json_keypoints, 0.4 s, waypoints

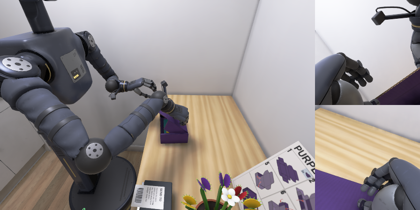R 577 -14 153, -8 44 -90, 100 -1 -9, 12, tips 15 33 124, 21 60 125, 4 61 125, -13 61 122, -27 63 110. L 438 89 241, 77 3 -64, -64 4 -77, 32, tips 15 -23 125, 21 -70 125, 4 -70 125, -13 -71 122, -28 -72 110. Base. Camera 511 -621 660, -5 82 -57, 100 3 -4
{"right": {"points": [586.4, -66.9, 261.0, 561.2, -14.4, 154.8, 593.4, -14.6, 152.0], "thumb": [14.9, 33.2, 124.5], "index": [21.1, 60.3, 125.3], "middle": [4.1, 60.7, 125.3], "ring": [-12.6, 60.7, 121.6], "little": [-27.3, 63.4, 109.5]}, "left": {"points": [346.0, 85.2, 317.2, 421.8, 90.0, 220.8, 454.8, 88.0, 260.5], "thumb": [15.0, -23.4, 124.6], "index": [20.7, -70.0, 125.4], "middle": [4.2, -70.2, 125.3], "ring": [-13.0, -71.0, 121.8], "little": [-27.9, -72.2, 109.5]}, "base": [0.0, 0.0, 0.000]}

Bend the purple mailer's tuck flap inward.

{"right": {"points": [586.4, -67.1, 260.8, 561.3, -14.6, 154.7, 593.3, -14.7, 151.9], "thumb": [15.1, 32.9, 124.4], "index": [21.1, 61.1, 125.3], "little": [-27.2, 63.3, 109.5]}, "left": {"points": [353.7, 36.9, 313.9, 430.9, 44.8, 218.8, 463.3, 39.4, 258.6], "thumb": [15.1, -23.2, 124.6], "middle": [4.3, -69.9, 125.3], "ring": [-12.9, -71.1, 121.7], "little": [-27.8, -71.7, 109.5]}}
